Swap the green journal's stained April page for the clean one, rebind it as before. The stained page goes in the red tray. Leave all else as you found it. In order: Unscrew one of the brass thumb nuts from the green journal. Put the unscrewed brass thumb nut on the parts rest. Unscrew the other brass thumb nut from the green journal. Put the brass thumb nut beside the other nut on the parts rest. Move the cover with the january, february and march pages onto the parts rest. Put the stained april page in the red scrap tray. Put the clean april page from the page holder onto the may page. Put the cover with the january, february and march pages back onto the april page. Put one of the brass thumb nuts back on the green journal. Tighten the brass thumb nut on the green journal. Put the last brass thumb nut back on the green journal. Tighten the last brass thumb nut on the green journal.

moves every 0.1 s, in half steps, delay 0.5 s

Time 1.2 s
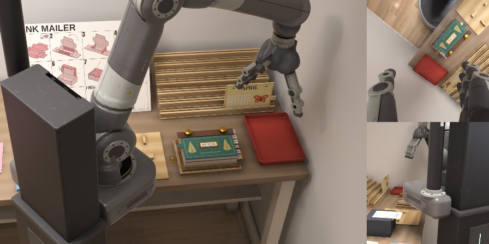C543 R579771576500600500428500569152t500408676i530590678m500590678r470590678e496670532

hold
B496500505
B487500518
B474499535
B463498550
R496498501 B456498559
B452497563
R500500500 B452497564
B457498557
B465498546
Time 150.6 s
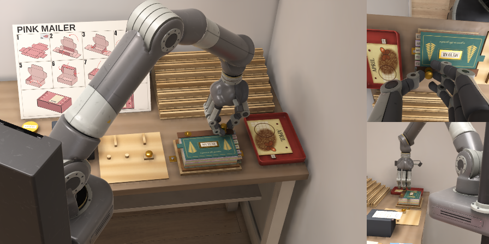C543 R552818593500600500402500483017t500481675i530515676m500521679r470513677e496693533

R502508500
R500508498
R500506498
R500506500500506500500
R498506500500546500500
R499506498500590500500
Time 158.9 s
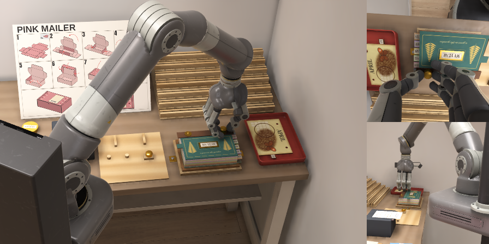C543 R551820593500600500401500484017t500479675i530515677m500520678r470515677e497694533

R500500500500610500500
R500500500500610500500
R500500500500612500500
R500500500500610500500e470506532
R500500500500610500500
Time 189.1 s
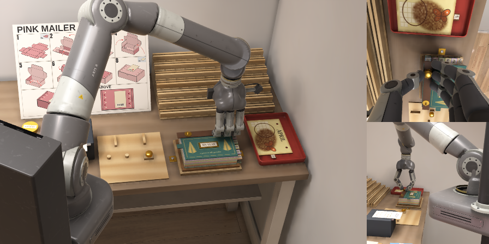C543 R551820593500600500495500400016t500480675i530516677m500519678r470516677e462713572

hold
Rt500501500m500497499
Rt500501500m500499500
Rt500499500i500501500m500501500r500501500
Rt500497500i500503500m500503500r500503500
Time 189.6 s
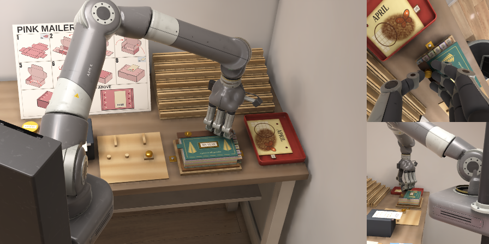C543 R551820593500600500451500413016t500481675i530516677m500520678r470516677e460719576

Rt500495500i500505500m500504500r500505500
Rt500492500i500508500m500506500r500508500
Rt500492501i500509501m500507500r500509501
Rt500493501m500507500r500507501
Rm500504500r500505501
Ri500502500m500501500
Rm500499500
R500498500i500501500
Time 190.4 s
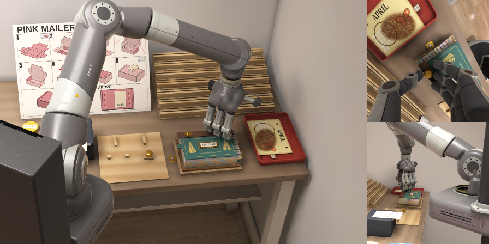C543 R551820593500600500452500413029t500474675i530524677m500526678r470524677e460719576

R500494500500494500500r500501500
R500484500500480500500e497490495
R495478497500462500500
R483478494500440500500
R468484488500420500500
R453492483500404500500
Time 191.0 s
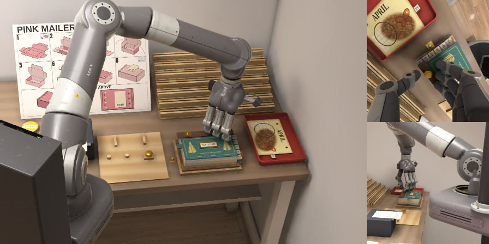C543 R551820593500600500453500412036t500470676i530528678m500529678r470528678e460718575

R440496482500392500500
R437498479500388500500
R437500479500388500500
R437500479498388500500
R437498479498386500500
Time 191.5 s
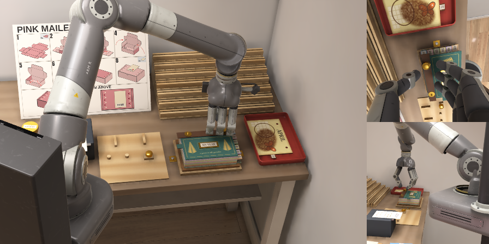C543 R544815591500600500516500401035t500470676i530528678m500529678r470529678e457706568

R437498481500386500500
R437500479500388502500
R437500479498388501500
R435500479498388501500e496468448
R435500479500388502500e495472450
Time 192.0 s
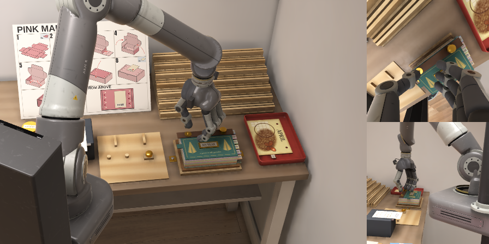C543 R527815585501600500595499468035t500470676i530528678m500529678r470529678e454688551

R435500479500388502500
R439500480500390500500
R445506481500400500500
R456520486498420501500
R471542491498442501500
